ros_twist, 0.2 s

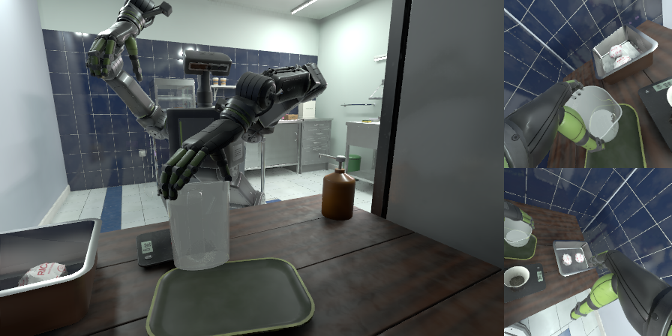R 454 10 1172, 0 0 -100, 100 0 0, 96, tips 15 -12 123, 21 106 124, 4 106 125, -13 107 122, -28 104 102. L 596 309 936, 10 -4 -99, -83 54 -11, 96, tips 16 10 122, 22 -118 116, 4 -115 120, -12 -111 119, -28 -109 99. Camera 1011 562 1087, -92 -33 -22, -34 94 0

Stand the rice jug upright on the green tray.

right_twist: {linear: {x: 0.000, y: 0.000, z: 0.000}, angular: {x: 0.00, y: 0.00, z: 0.00}}
right_gripper: {position: 0.096}
right_thumb: {thumb_x: 0.000, thumb_y: 0.000, thumb_z: 0.000}
right_index: {index_x: 0.000, index_y: 0.000, index_z: 0.000}
right_middle: {middle_x: 0.000, middle_y: 0.000, middle_z: 0.000}
right_ring: {ring_x: 0.000, ring_y: 0.000, ring_z: 0.000}
right_little: {little_x: 0.000, little_y: 0.000, little_z: 0.000}
left_twist: {linear: {x: 0.017, y: 0.083, z: -0.008}, angular: {x: -0.27, y: 0.32, z: 0.60}}
left_gripper: {position: 0.096}
left_thumb: {thumb_x: 0.000, thumb_y: 0.000, thumb_z: 0.000}
left_index: {index_x: 0.000, index_y: 0.000, index_z: 0.000}
left_middle: {middle_x: 0.000, middle_y: 0.000, middle_z: 0.000}
left_ring: {ring_x: 0.000, ring_y: 0.000, ring_z: 0.000}
left_little: {little_x: 0.000, little_y: 0.000, little_z: 0.000}
